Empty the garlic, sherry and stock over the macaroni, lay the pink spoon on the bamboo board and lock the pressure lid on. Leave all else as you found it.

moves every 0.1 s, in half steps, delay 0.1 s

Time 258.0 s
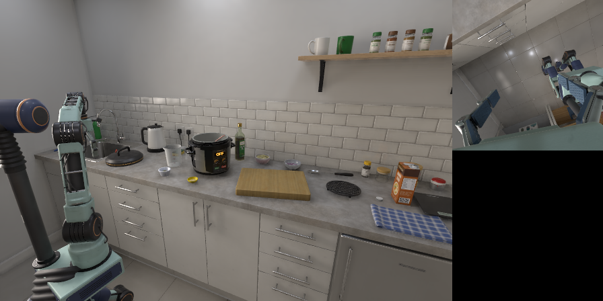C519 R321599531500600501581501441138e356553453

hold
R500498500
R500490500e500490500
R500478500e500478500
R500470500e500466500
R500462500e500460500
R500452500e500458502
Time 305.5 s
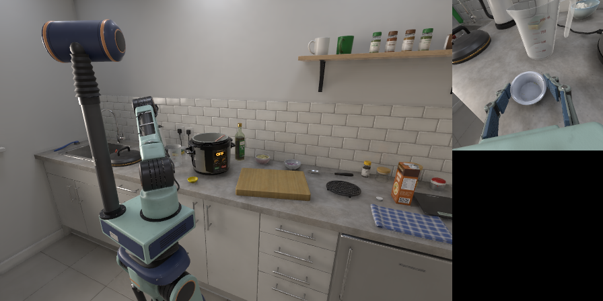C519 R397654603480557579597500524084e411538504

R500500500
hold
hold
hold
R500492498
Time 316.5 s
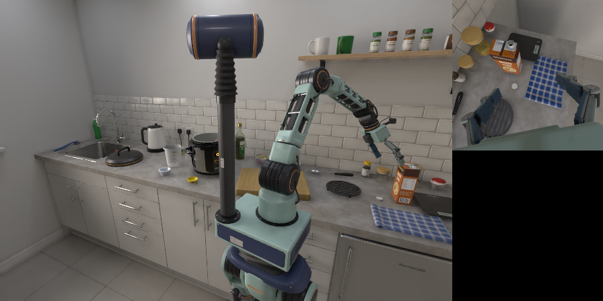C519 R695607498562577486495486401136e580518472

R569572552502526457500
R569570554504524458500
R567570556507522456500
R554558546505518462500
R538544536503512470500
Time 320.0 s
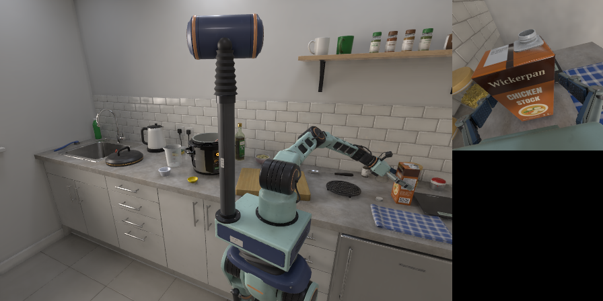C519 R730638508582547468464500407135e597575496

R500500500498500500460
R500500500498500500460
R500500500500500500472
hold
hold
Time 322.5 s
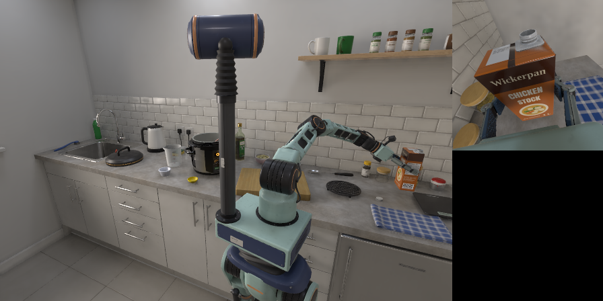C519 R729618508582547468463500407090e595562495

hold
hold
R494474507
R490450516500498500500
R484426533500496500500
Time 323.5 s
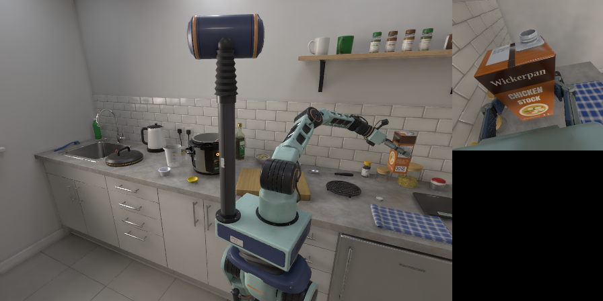C519 R722596524585547474471500404090e588551495

R453454573500488500500
R447456580502486499500
R444458577502486499500
R443464572500488500500
R441466570500488500500
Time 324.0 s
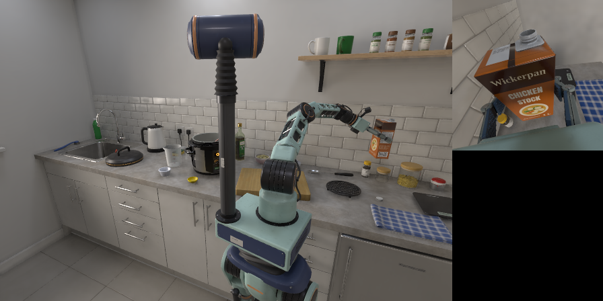C519 R707584546587547486484500401090e580548497

R437468573500486500500
R431470571500486500500
R431472570500486500500
R430474565500486500500
R428474565502484500500
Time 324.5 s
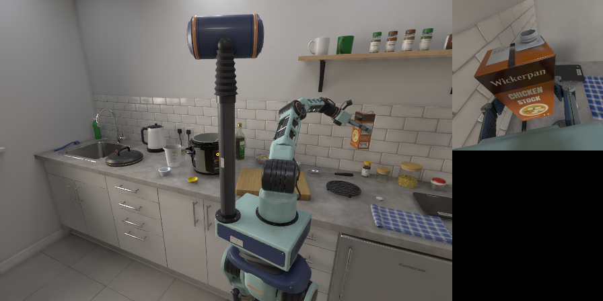C519 R689578565588547497497500400090e571545500

R424474566502484500500
R423476563502484500500
R424480564503484503500
R423480561505484503500
R423480559505482505500
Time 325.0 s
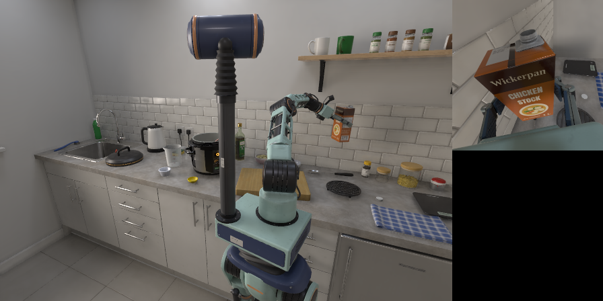C519 R669573583587549512512503401090e561542500

R422482559503480505500
R420480558503482505500
R416482557505482505500
R415484553505482505500
R418486550505480503500
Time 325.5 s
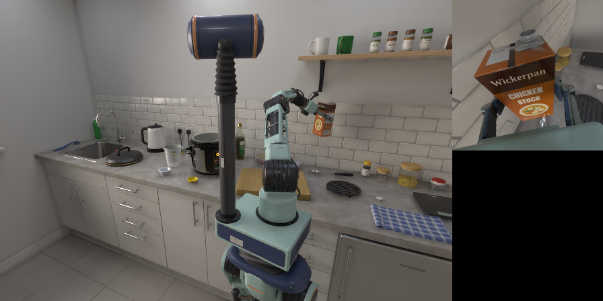C519 R649570598581552527527506404090e553538500

R416484549505480505500
R412484546503482505500
R411486544503482505500
R407486543505480505500
R408486539505482505500
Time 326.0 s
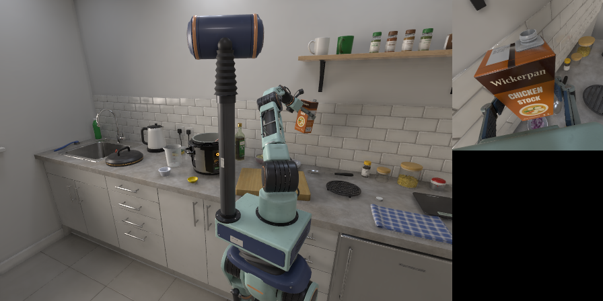C519 R626567612573554542544511411090e546535498

R406488537502482507500
R407490535502482507500
R405488532505480505500
R403486527505480505500
R402488523502482507500
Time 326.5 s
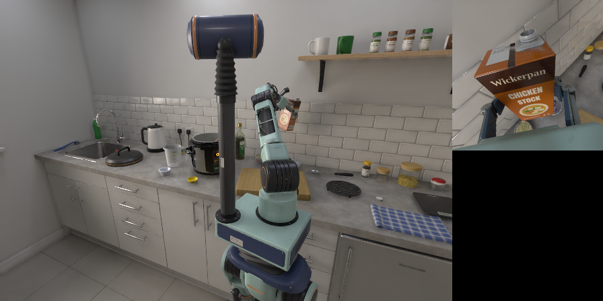C519 R598565622560556557559517421090e539532496

R402490523502482507500
R402490521503482505500
R401490517503480505500
R400490512502480507500
R403492511502482507500
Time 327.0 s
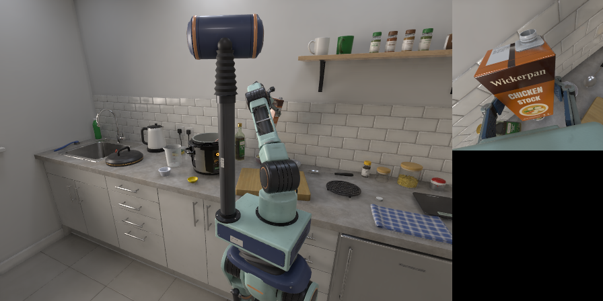C519 R574564628548557567570521432090e533529493

R403492509502482507500
R400492506502482507500
R398492504502480507500
R399492500502480507500
R400492498502480507500
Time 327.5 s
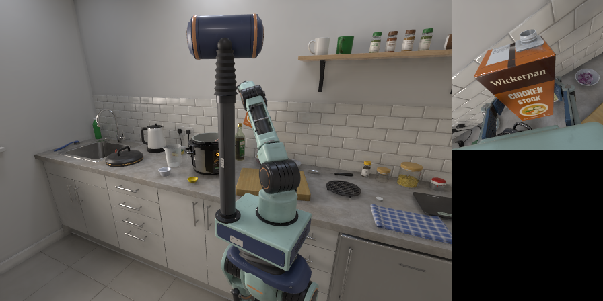C519 R547563631532558575580527446090e527527490

R401494494500482506500
R401494494500482506500
R399494491502482507500
R400494488502480509500
R401494484500480508500
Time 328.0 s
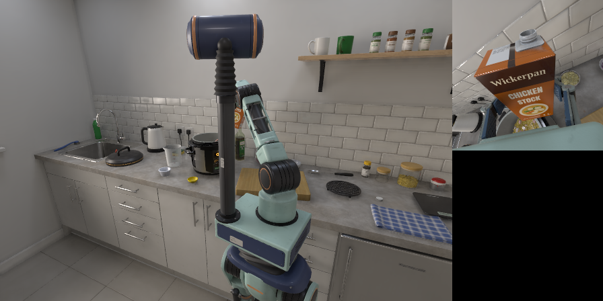C519 R516563630513558580587533463090e522525486

R403496482500482506500
R402498480502480507500
R402498478502480509500
R403496474500480508500
R404496472500480508500
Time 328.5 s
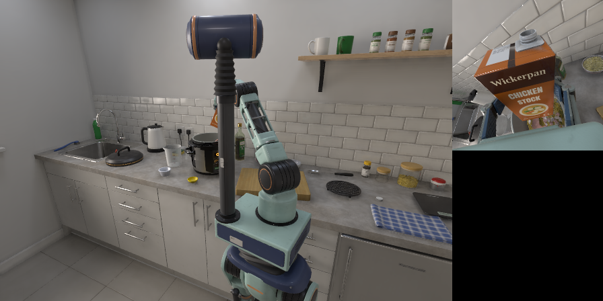C519 R493564626496558582590538477090e519523483

R405500468500482508500
R407500467500482508500
R406500464500480508500
R406502462500480508500
R407504458500478510500
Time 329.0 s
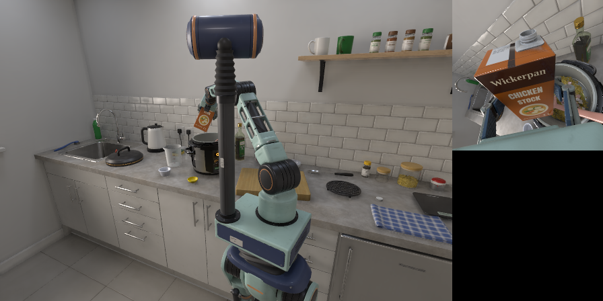C519 R464566617476556579589545495090e516522481

R409504459500478510500
R429504464500482508500
R449504473500486508500
R475500484
hold
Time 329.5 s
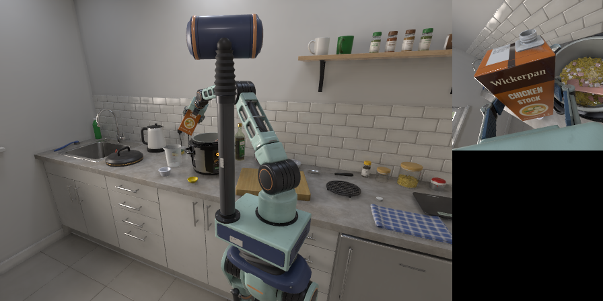C519 R447568609461554575586550508090e516521480

hold
hold
hold
hold
R501496496
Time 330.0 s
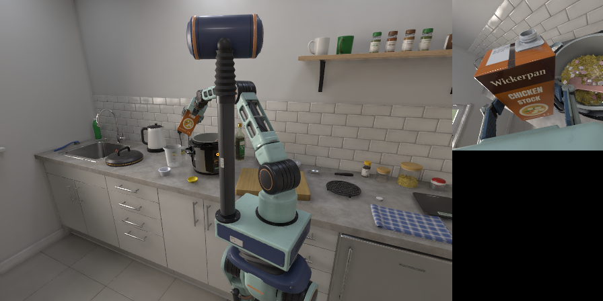C519 R446568609461554574586551508090e516521480

R503496495
R503496497
hold
hold
hold
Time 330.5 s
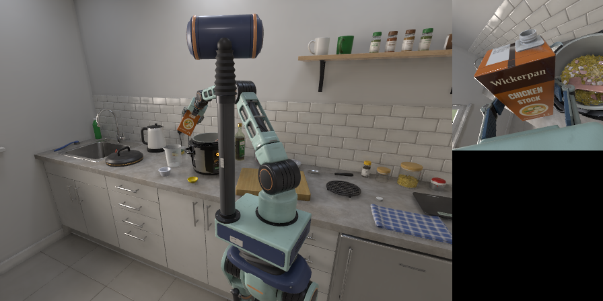C519 R447568609461554574586551508090e516521480

hold
hold
R498500500496504507500
R493508504494508515500
R487518511491512520500
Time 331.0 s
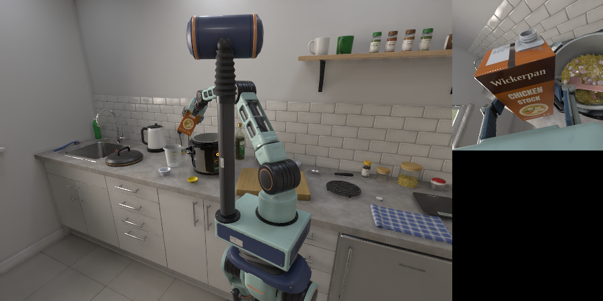C519 R446570610460554574583555504090e516522481

R485520513490516524500
R484520515491518527500
R486520513491516527500
R486520513491516529500
R492516517493516529500
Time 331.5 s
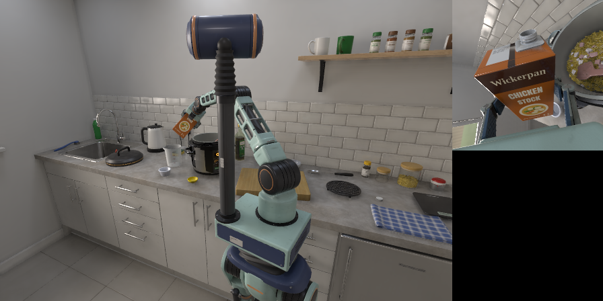C519 R442576614459551575569571489090e511528484

R490514516493516527500
R492510515493514527500
R493510513495514530500
R497506514495514530500
R495502513495514530500
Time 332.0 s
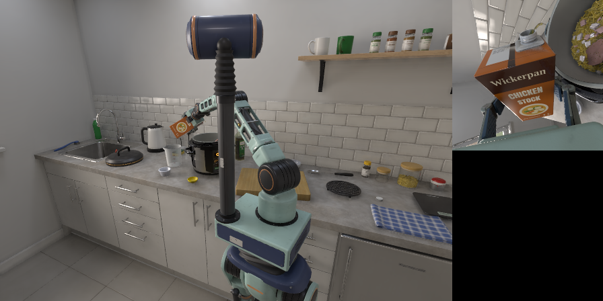C519 R439581619457544579545586476090e509533487

R497496514496514532500
R499494512498512533500
R503492513499512531500
R503488511499512531500
R504484509499510531500
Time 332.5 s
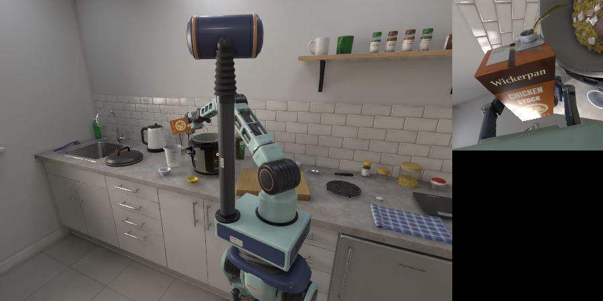C519 R438581623455533583512594469090e510535490

R508482508501510531500
R512482509501510531500
R513484507501508531500
R515482508502506532500e531506518
R517482506502506532500e531508516
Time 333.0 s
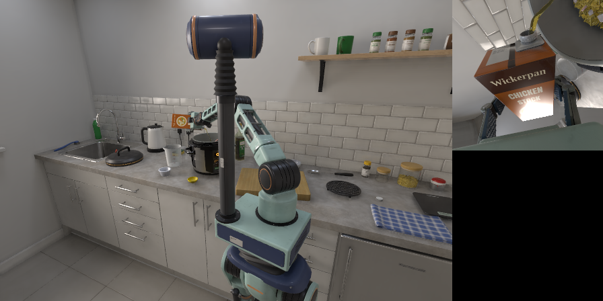C519 R441578626455519587481594471090e517537494

R520480503502506532500e535506517
R524480502502506532500e537506517
R527480500504506534500
R529482501504506534500
R531482499504504532500
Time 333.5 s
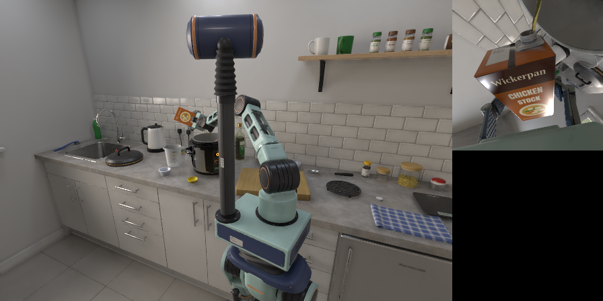C519 R447575627457504590454585475090e526539499

R533480498504502532500
R534480496504502532500
R534480496505502530500
R534480494505502530500
R530482495504500526500
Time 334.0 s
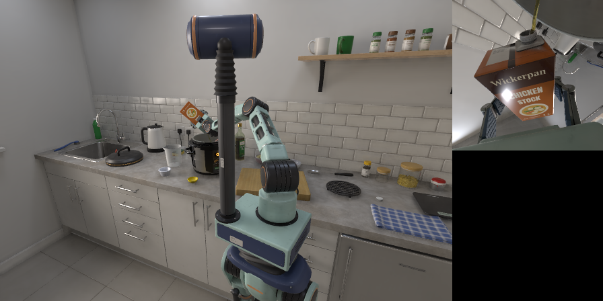C519 R456570627460487591430569479090e536542502

R522486495503500519500
R511488497501500511500
hold
hold
R500496500
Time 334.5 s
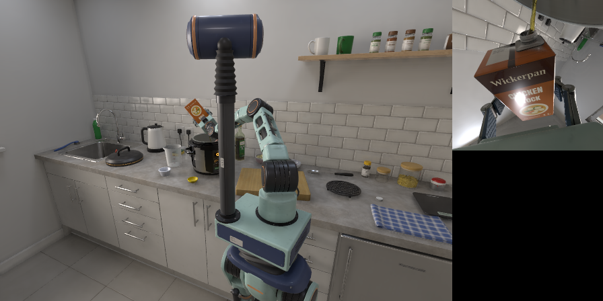C519 R460569626462481591422560480090e539544503

hold
hold
hold
hold
hold
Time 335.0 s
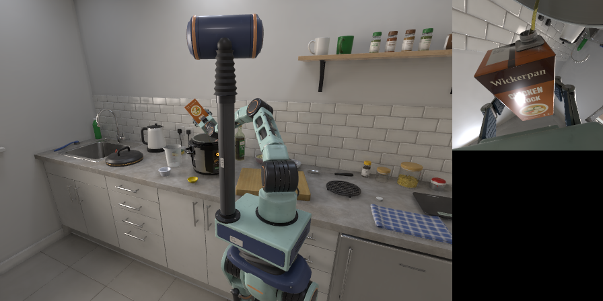C519 R460569626462481591422560480090e538544503

hold
hold
hold
hold
hold
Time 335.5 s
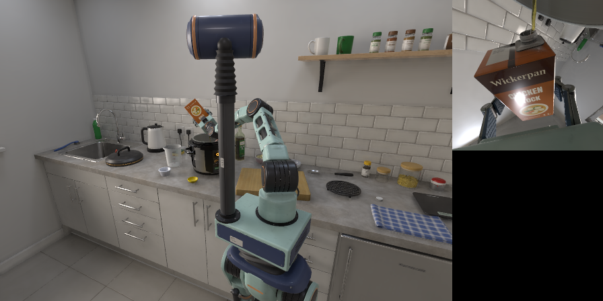C519 R460569626462481591422560480090e538544503

hold
hold
hold
hold
hold
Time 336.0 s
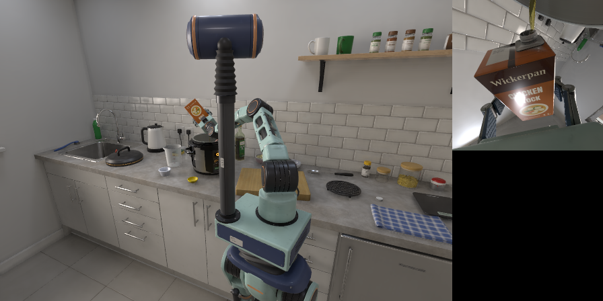C519 R460569626462481591422560480090e538544503

hold
hold
hold
hold
hold
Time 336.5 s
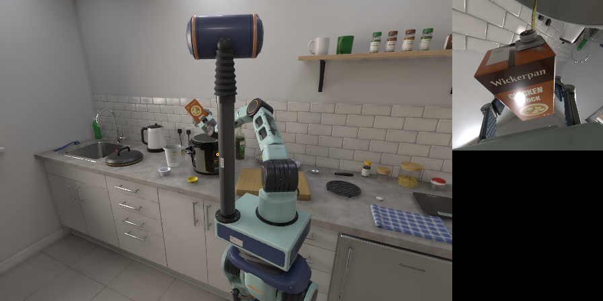C519 R460569626462481591422560480090e538544503

hold
hold
hold
hold
hold
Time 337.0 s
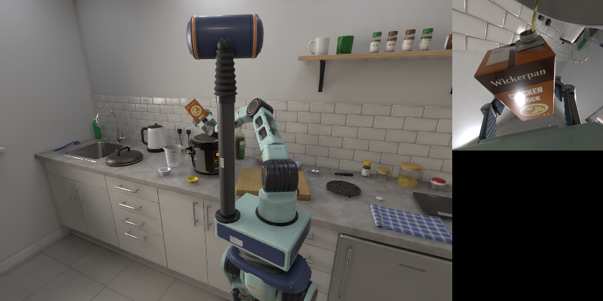C519 R460569626462481591422560480090e538544503

hold
hold
hold
hold
hold
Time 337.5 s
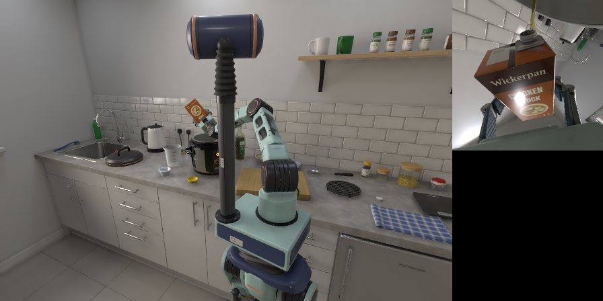C519 R460569626462481591422560480090e538544503

hold
hold
hold
hold
hold
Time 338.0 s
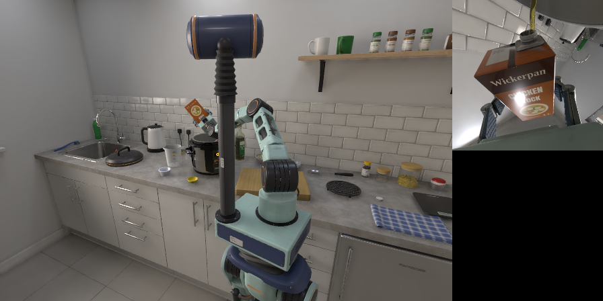C519 R460569626462481591422560480090e538544503

hold
hold
hold
hold
hold
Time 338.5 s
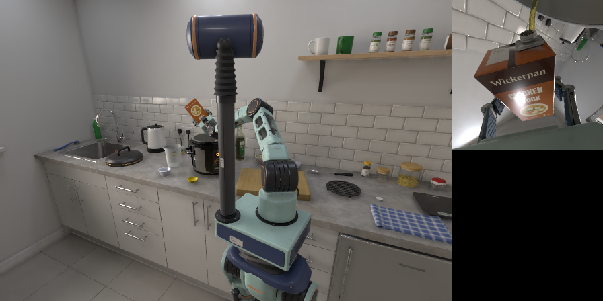C519 R460569626462481591422560480090e538544503

hold
hold
hold
hold
hold
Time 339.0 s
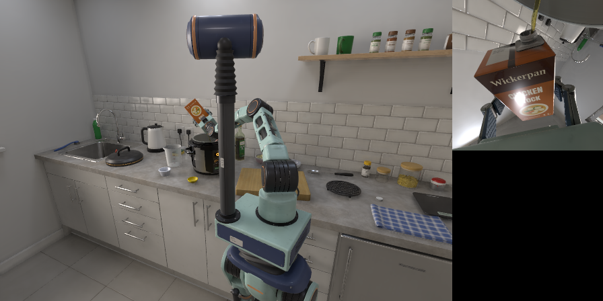C519 R460569626462481591422560480090e538544503

hold
hold
hold
hold
hold
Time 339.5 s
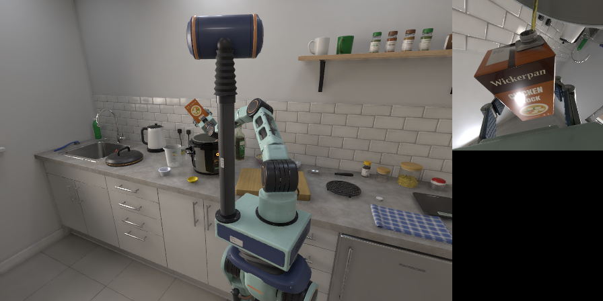C519 R460569626462481591422560480090e538544503

hold
hold
hold
hold
hold
